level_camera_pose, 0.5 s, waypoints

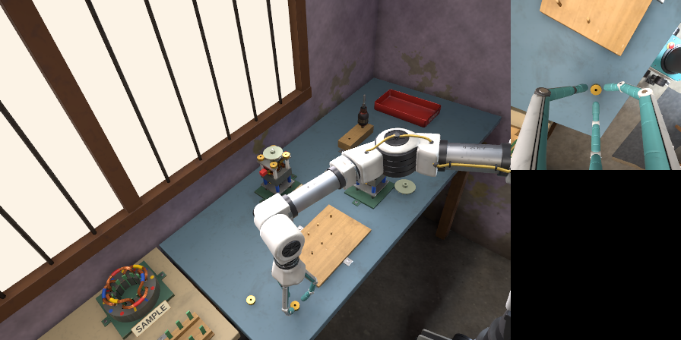R -39 965 492, 1 100 0, 65 0 -76, 38, tips 0 -25 199, 22 12 199, -22 13 200. Base. Camera 1004, -10 68 73, 99 15 0
R490741373501600500565500424038t500500500i500500500m500500500 B500500500

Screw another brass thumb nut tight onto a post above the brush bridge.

R491747373500600500565501424037m500499500
